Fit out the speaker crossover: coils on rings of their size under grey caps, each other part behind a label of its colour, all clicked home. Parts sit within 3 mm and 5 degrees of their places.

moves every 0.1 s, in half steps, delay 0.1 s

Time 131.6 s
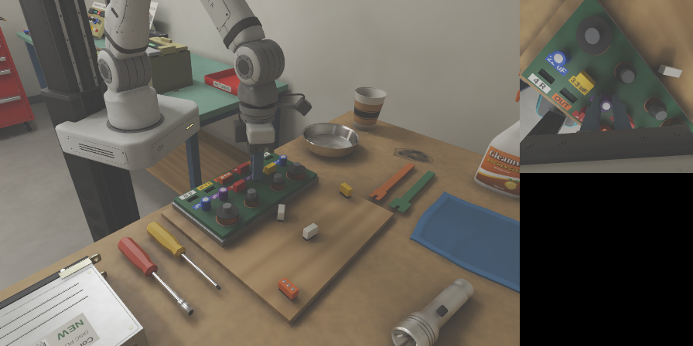C534 R502598399500600500514500401016e449480448

R503534500
hold
hold
R503518500
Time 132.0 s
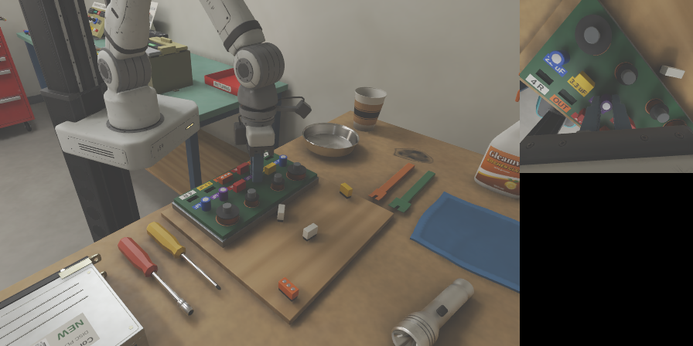C534 R502599399500600500514500401016e450480448

R503506500
R503502500
R503500500500500500511
hold
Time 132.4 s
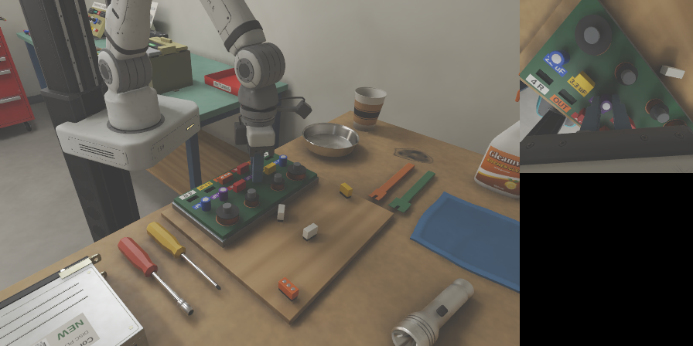C534 R502599399499600500514500401016e449480448

hold
hold
hold
hold
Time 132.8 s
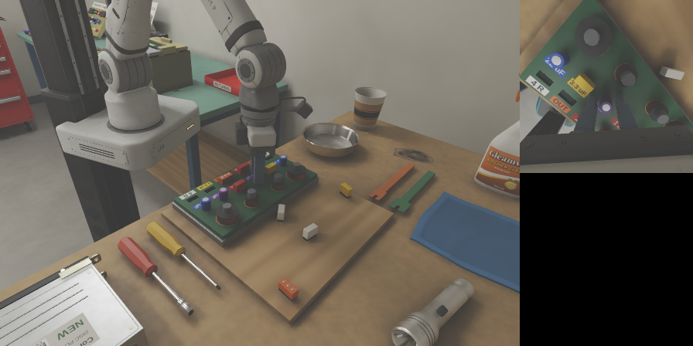C534 R502599399500600500514500401027e450480448

R500496500
R500482500
R499466499
R501452496500498500500
R509448486500494500496
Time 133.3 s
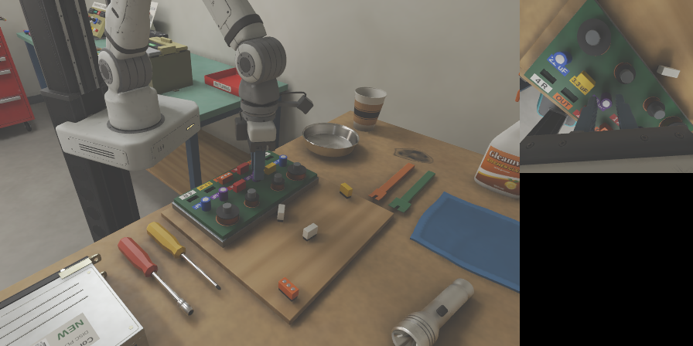C534 R502594399500600500515500401027e447478450

R528460459500482500500
R545476432500472500500
R555492413500466500500
R558500411500464500500
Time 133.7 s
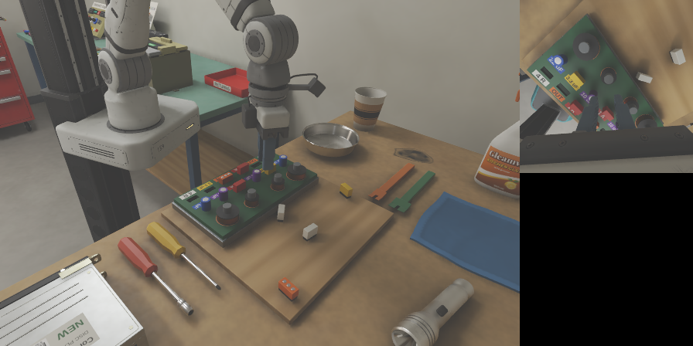C534 R509587388500600500530500404023e452483444

R560506409500462500500
R558516411500462500500
R551532420499468499500
R541544439499476499500
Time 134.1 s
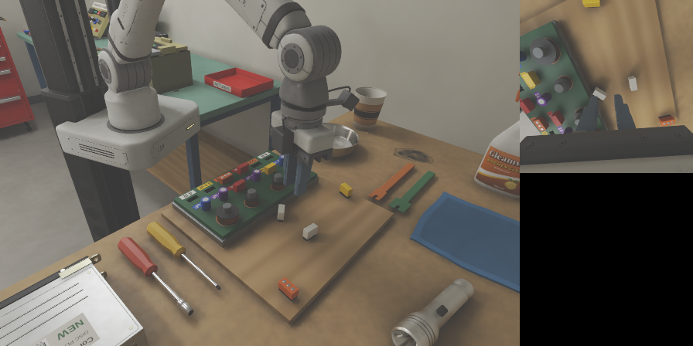C534 R521589369499600501555501416023e462498430

R525542465499484499500
R509532486
R500516497
R500504500
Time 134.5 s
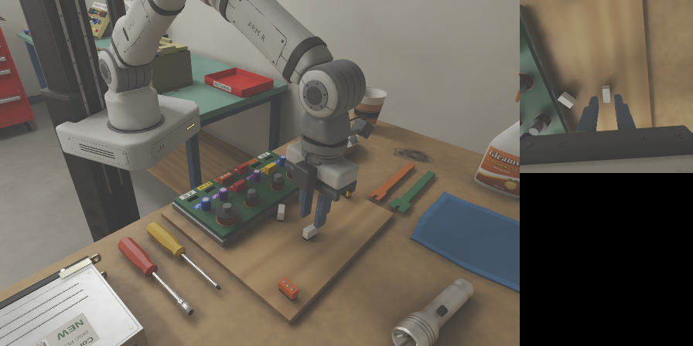C534 R526597362500600500563500422023e466504426

hold
hold
hold
hold
R499514501
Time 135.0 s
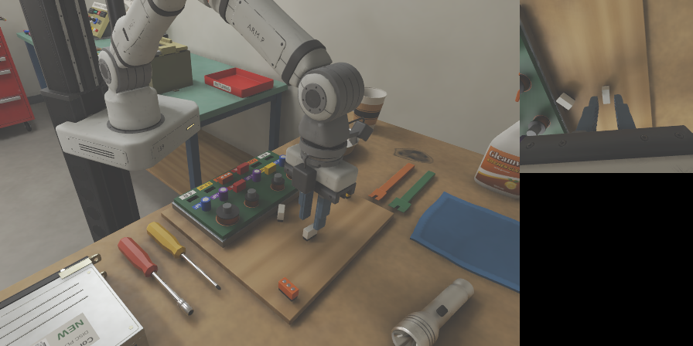C534 R526597362500600500562500422023e466505426

R497526500
R497528500
R500522500
R500514500
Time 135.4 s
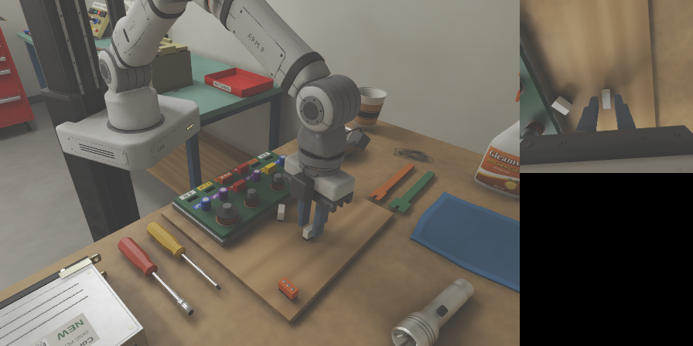C534 R526602362500600500562500422023e467506425

R500506500
R500502500
R500500500500500500477
hold
hold
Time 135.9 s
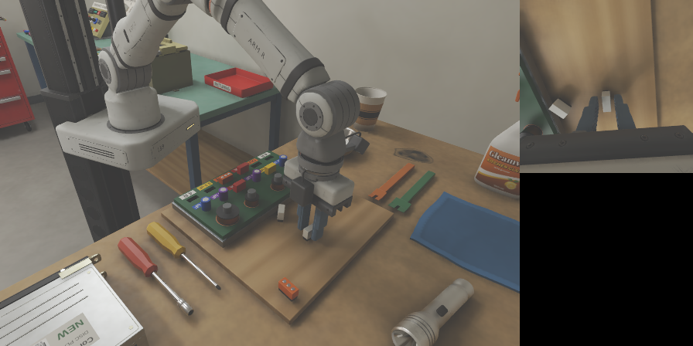C534 R526603362500600500562500422023e467507424

hold
hold
hold
R499496501
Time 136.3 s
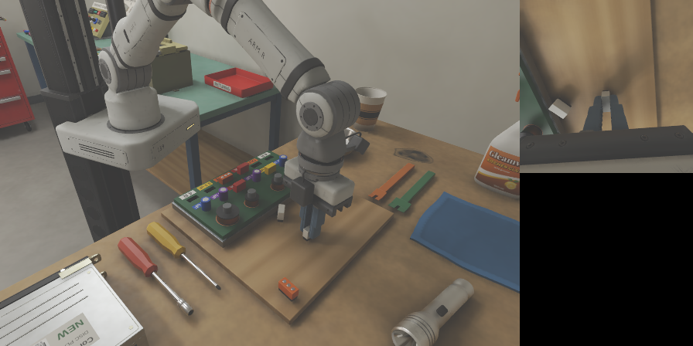C534 R526603362500600500562500422011e467507424

R499484501
R493468501
R474446508
R454432516500498500500
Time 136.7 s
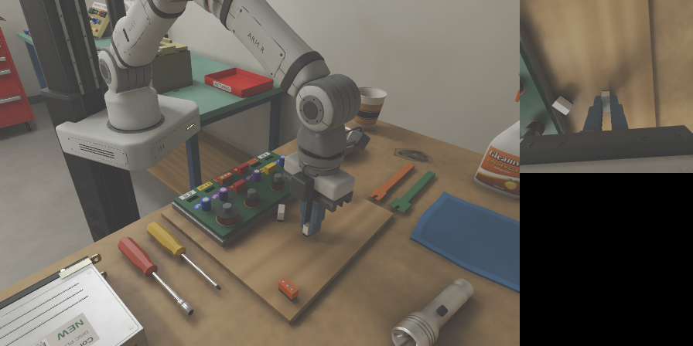C534 R525599362500600500562500422011e464502426

R430440526500494500500
R412462532501494501500
R403482535501494501500
R400492535501494501500
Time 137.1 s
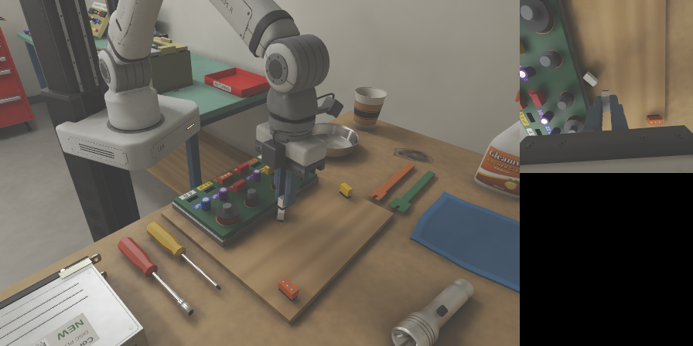C534 R509588368500600500565500424011e452489434

R399498536500492500500
R398500535500492500500
R399500536501494501500
R403504535501494501500
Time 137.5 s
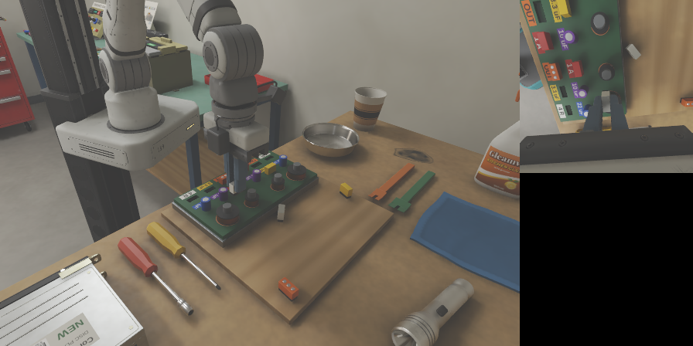C534 R487587376501600500569499428011e439479442

R419518528500494503500
R440532522
R467536512500498500500
R487530504
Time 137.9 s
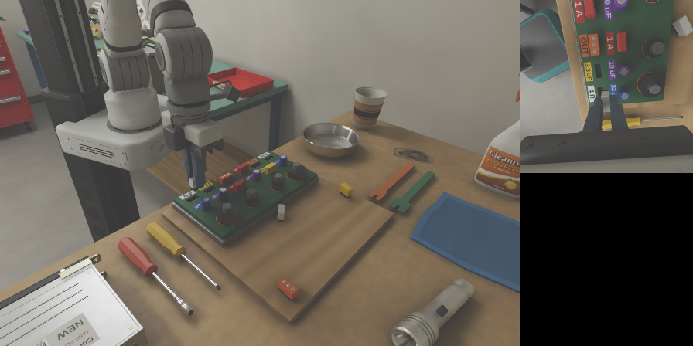C534 R472591381500600500571500430011e434476445

R497516500
hold
hold
hold
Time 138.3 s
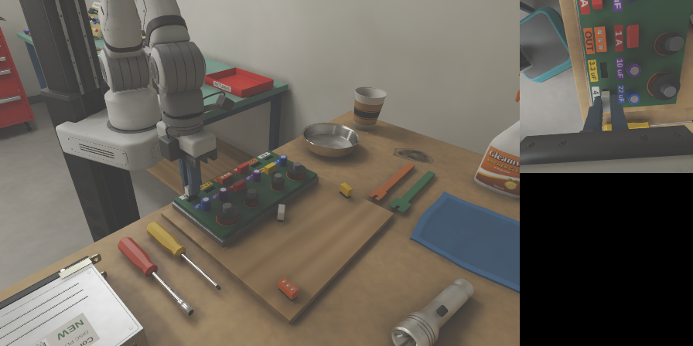C534 R470595382500600500572500430011e434477444

R500500500
hold
R500506500
R500510500
R500512500
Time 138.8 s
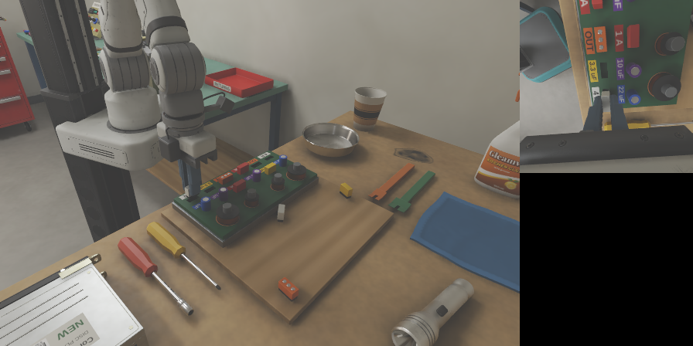C534 R470596382500600500572500430011e435477444

R500512500
R500514500
R500518500
R500524500
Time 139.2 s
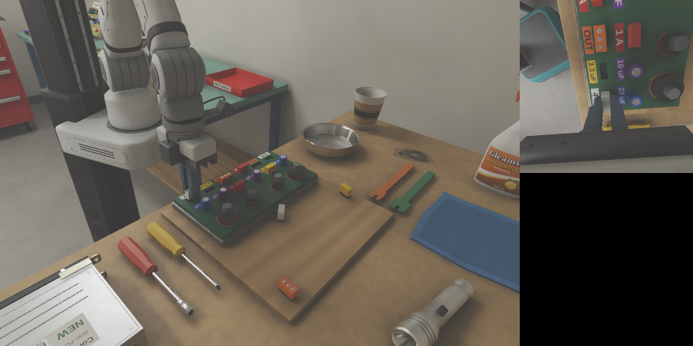C534 R470598382500600500572499430011e435477443

R500526500
R500526500
R500532500
R500534500
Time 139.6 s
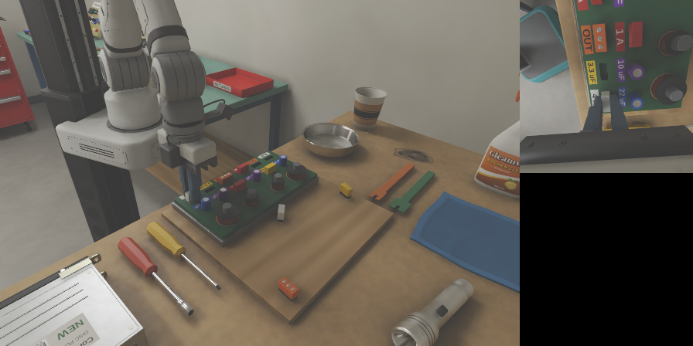C534 R470599382501600499572499430011e436478442

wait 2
R500520500
R500506500
R500502500
R500500500501500501510
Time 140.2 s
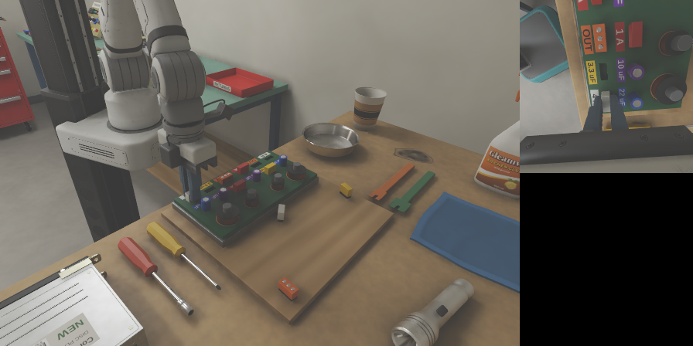C534 R470599382500600500572499430011e435478442

hold
hold
hold
R500498500
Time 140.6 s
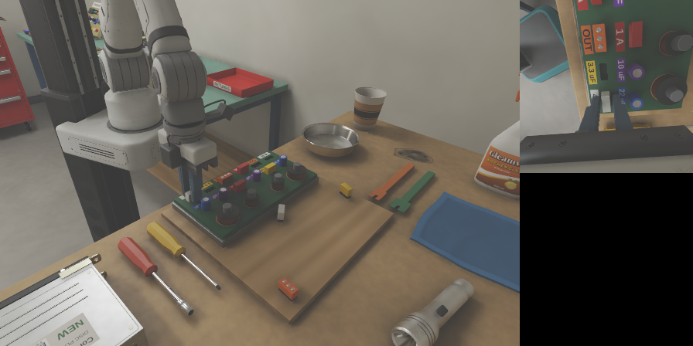C534 R470599382500600500572500430021e435478442

R500488500
R501478501
R500476503
R499478501
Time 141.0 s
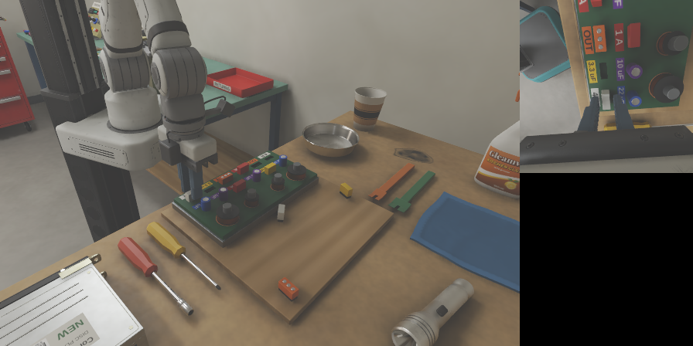C534 R471596382500600500572500430021e434477444

R500486500
hold
hold
R500502500500500500479
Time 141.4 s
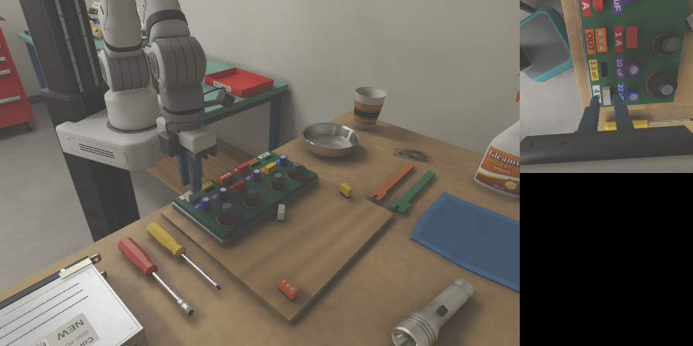C534 R471593382500600500572500430021e434476445

hold
hold
hold
hold
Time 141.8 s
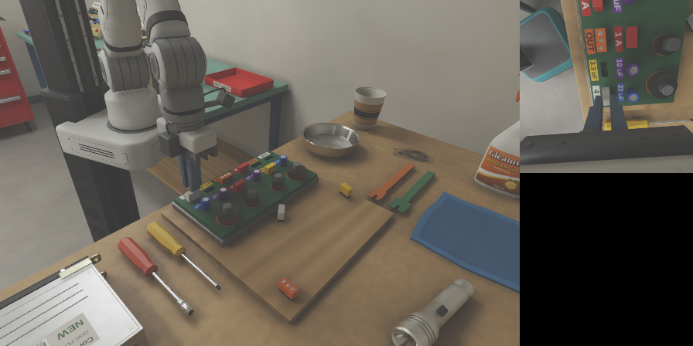C534 R471594382500600500572500430001e434476445

hold
hold
R500506500
R500510500
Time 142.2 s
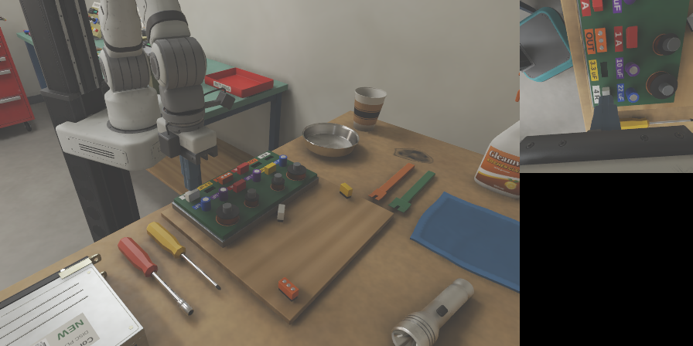C534 R471594382500600500572500430000e434476445

R500514500
R500516500
R500516500
R500520500
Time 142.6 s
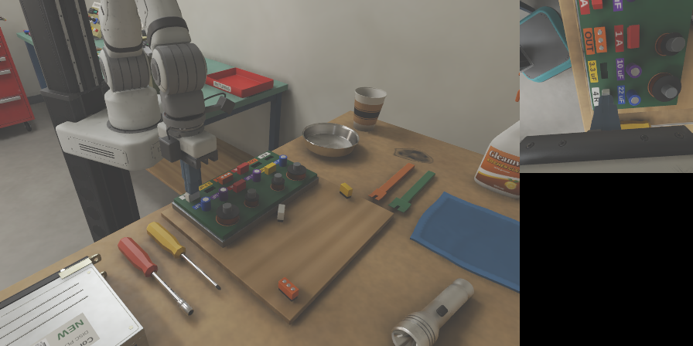C534 R471596382500600500572500430000e435477443

R500528500
R500532500
R500534500
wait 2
R500520500
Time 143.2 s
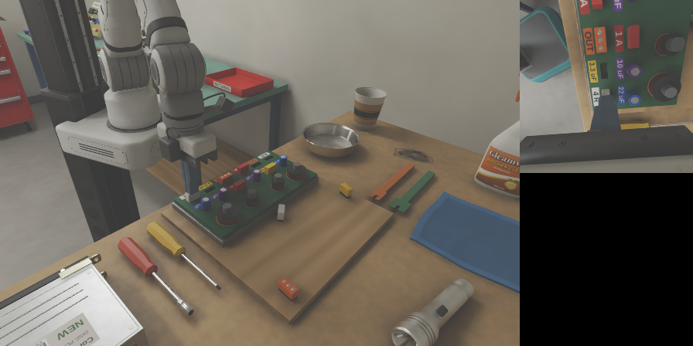C534 R471596382501600499572499430000e435477443

R500506500
R500494500
R500482500
R511476503499494499500
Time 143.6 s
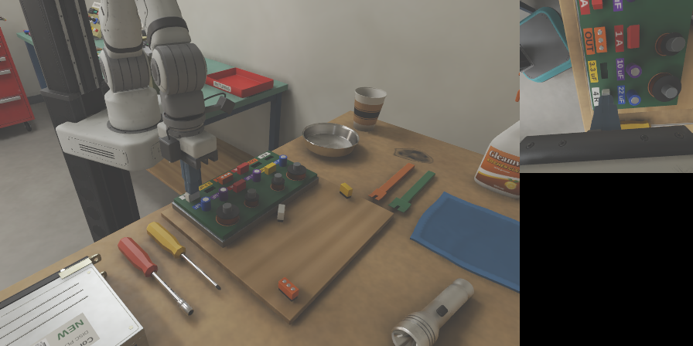C534 R471595382500600500572500430000e434477445

R527480505500486500523
R551488507500478500500
R568494510500470500500
R576496513500466500500
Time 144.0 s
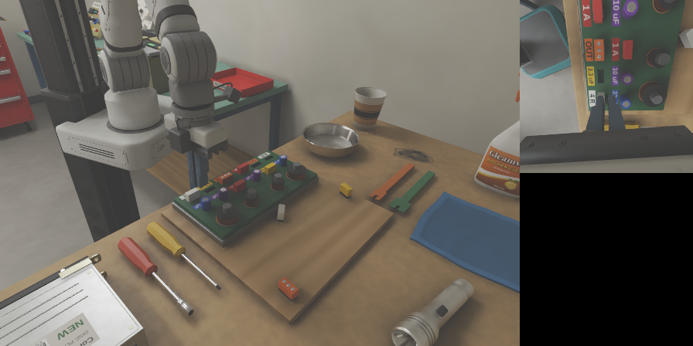C534 R478591383500600500580500440014e438477445

R578496511500464500500
R578498511500464500500
R578500511500464500500
R576500513501464499500
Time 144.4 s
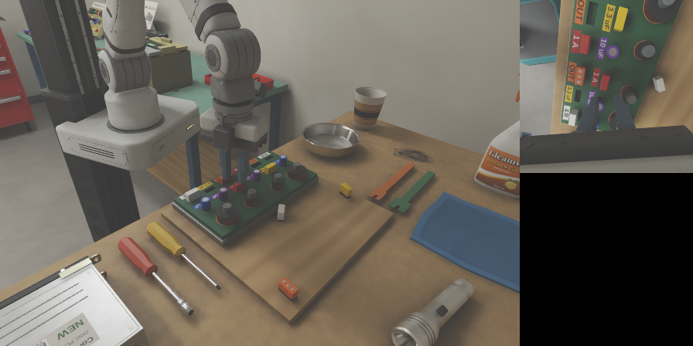C534 R495591386499600500593501463023e446480444

R576500513500464497500
R576500513499466499500
R578500511500466500500
R578500511500464500500
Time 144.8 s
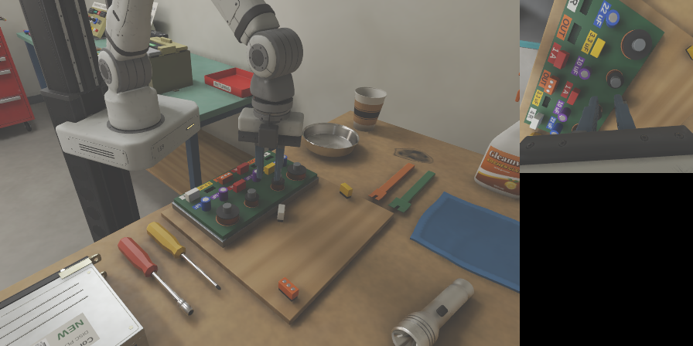C534 R510591388500600500599500486023e452483444

R578500511500464500500
R576500513500464500500
R578502511501464499500
R576504513501466499500
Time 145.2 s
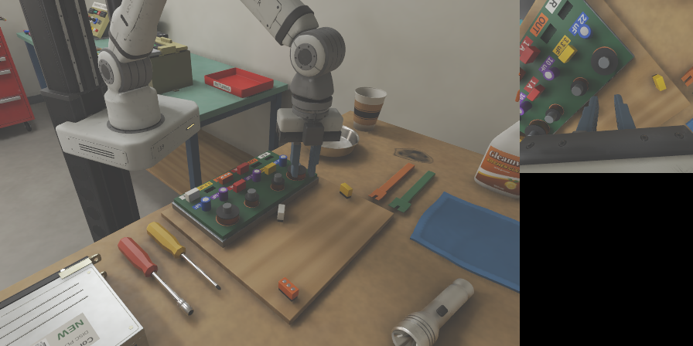C534 R529591391499600500599501516023e465491442

R576506513499466499500
R573514513499466499500
R565522510500470500500
R542524506501480499500
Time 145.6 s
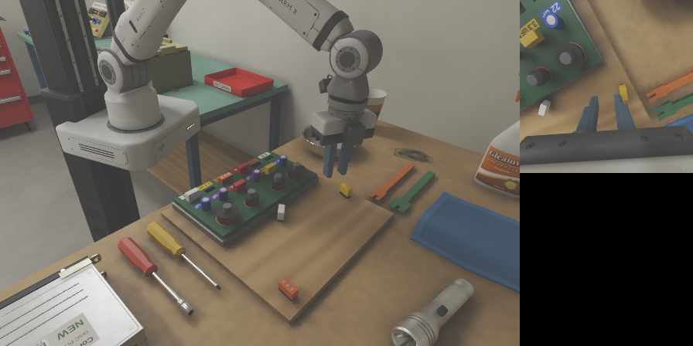C534 R543593393500600500592500538023e472498442

R520522503
R504512501499498499500
hold
R500500500500500500500
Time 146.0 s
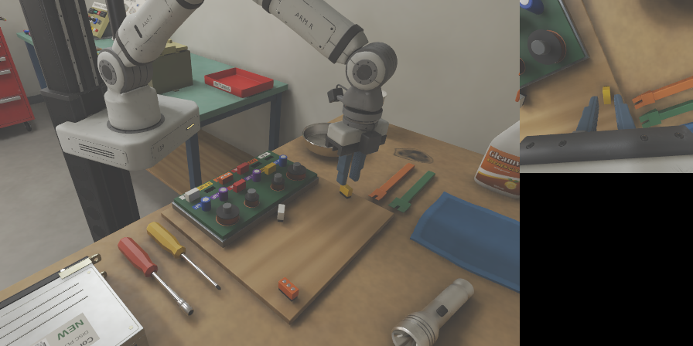C534 R549597394500600500588500547023e477502441

hold
hold
R501512499
R503524497
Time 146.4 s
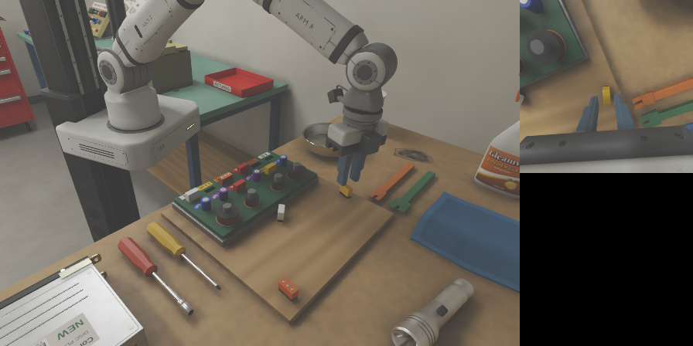C534 R549597394500600500589500547023e477503441

R503530497
R500524500
R499514501
R500506500
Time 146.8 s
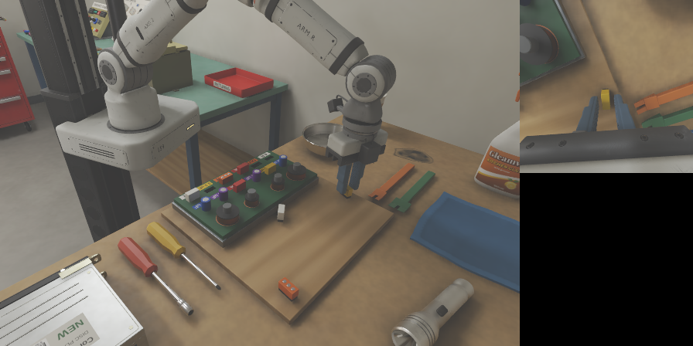C534 R549603394500600500589500546023e478505440

hold
hold
R497498500500500500477
hold
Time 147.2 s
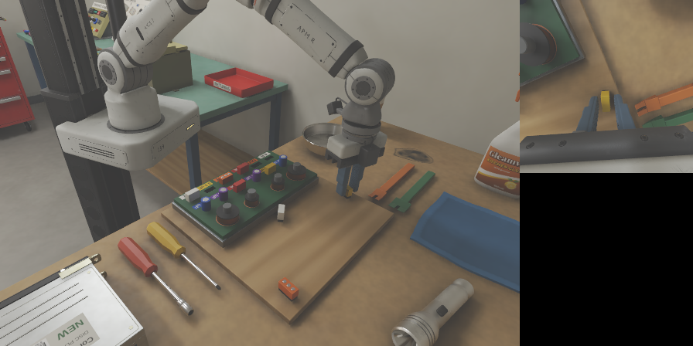C534 R549603394500600500589500546023e478505440

R500500500
hold
hold
hold
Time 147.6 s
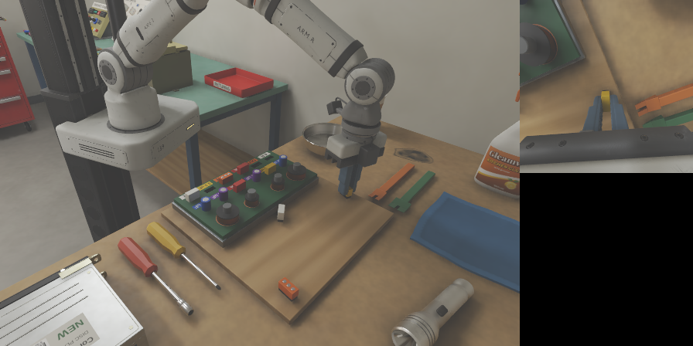C534 R549603394500600500589500546011e478505440

R500498500
R497486500
R494468500500502500500
R479446498500510500500
R462436498500520500500
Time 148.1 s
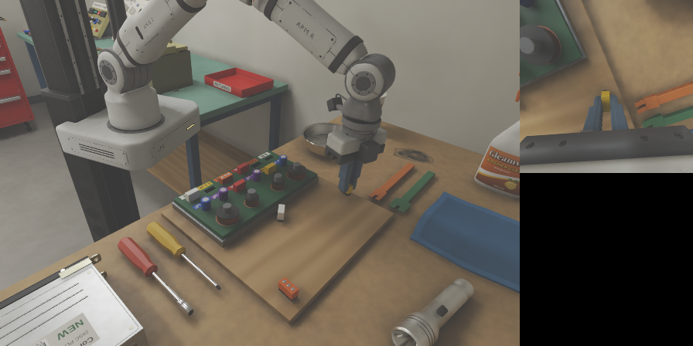C534 R548599393500600500589500545011e476502441

R445444498500528500500
R434460497500532500500
R429478496500534500500
R429488496500536500500
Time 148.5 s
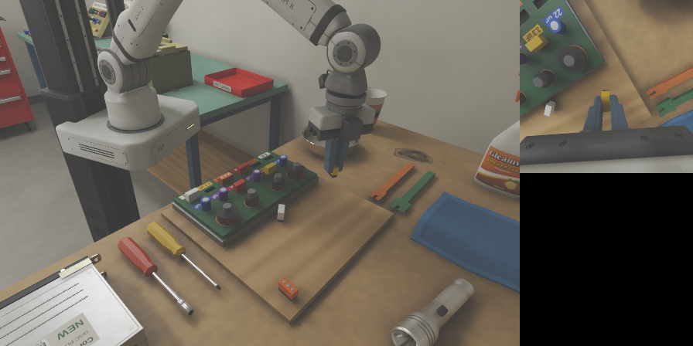C534 R538589393500600500596500528011e468494443

R431494497501536501500
R431498497501534501500
R431500494500534500500
R429500496500536500500
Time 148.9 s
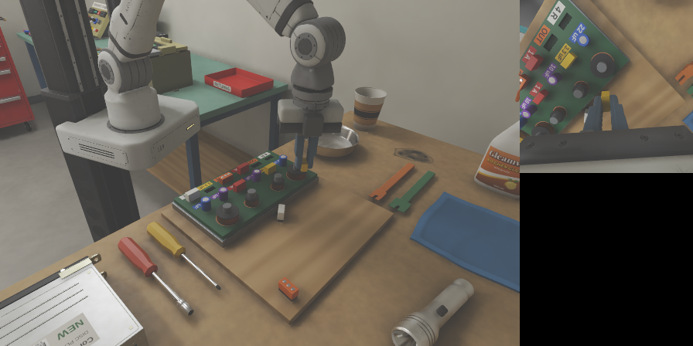C534 R521587392500600500600500499011e456485445

R429498496500536500500
R429498496499534501500
R429500496500534503500
R429500496501534501500
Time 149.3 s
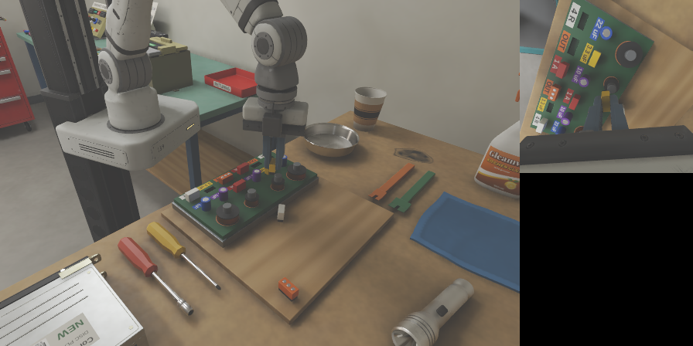C534 R506587391500600500596500473011e447480447

R431500494500536500500
R429500496500536500500
R431502497500534500500
R432506496500534500500
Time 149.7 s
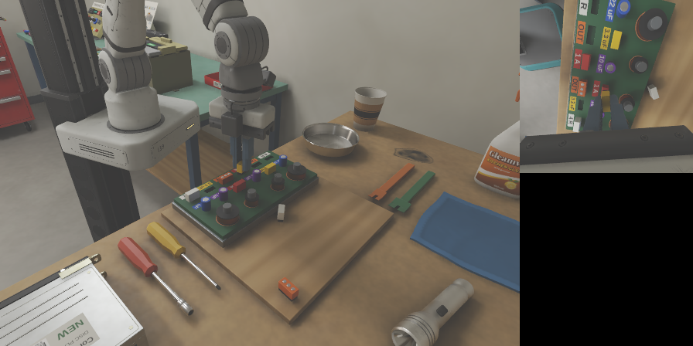C534 R491587390500600500586500448011e439476450

R439520497500532500500
R451532498499526501500
R470534498500514503500
R487528498501506501500
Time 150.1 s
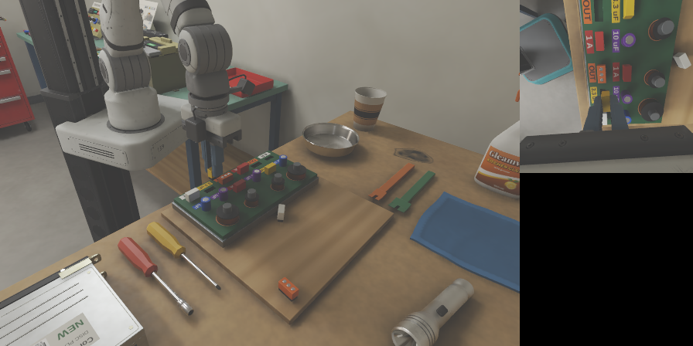C534 R479592390500600500573500431011e436475449

R497516500
hold
hold
hold
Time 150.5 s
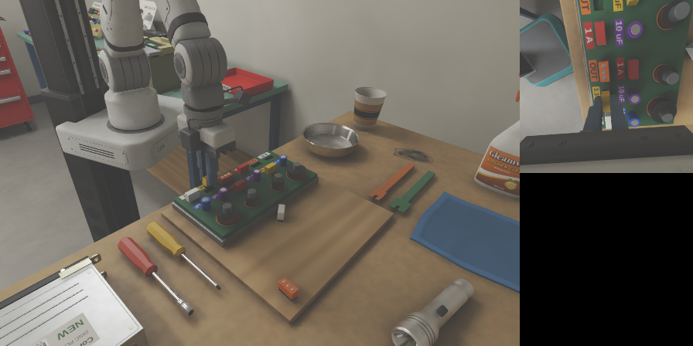C534 R478595390500600500572500430011e437476448

R500506497
R501510496
R500512497
R500512500
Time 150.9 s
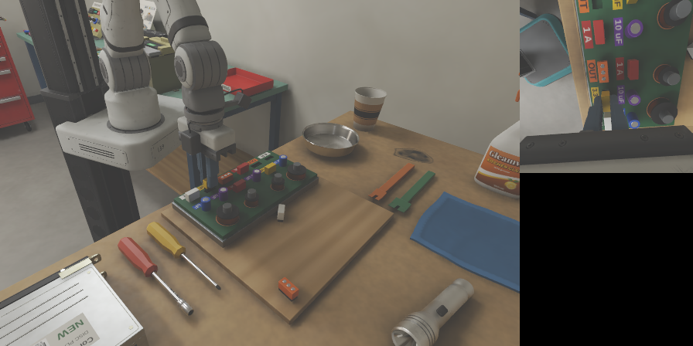C534 R478597389500600500572500430011e437476447

R500512500
R501518499
R501522499
R501528499
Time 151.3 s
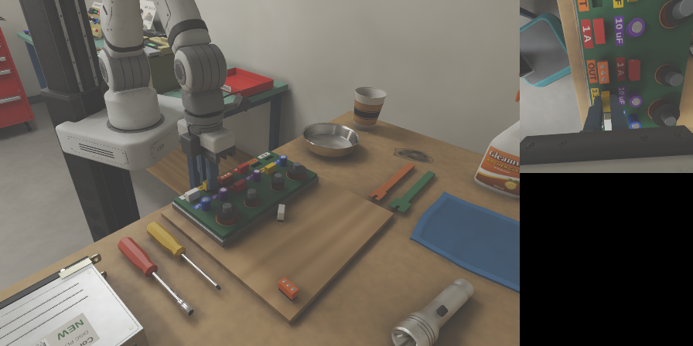C534 R478598389500600500572500430011e438477446

R501532499
R501532499
hold
hold
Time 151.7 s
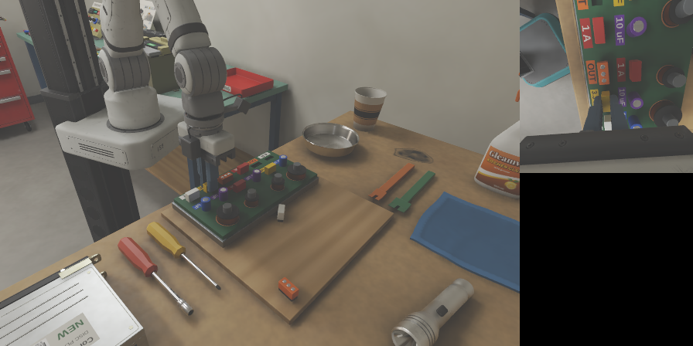C534 R478599389500600500572500430011e439477445

R501518499
R501506499
R501502499500498500500
R501500499500498500510
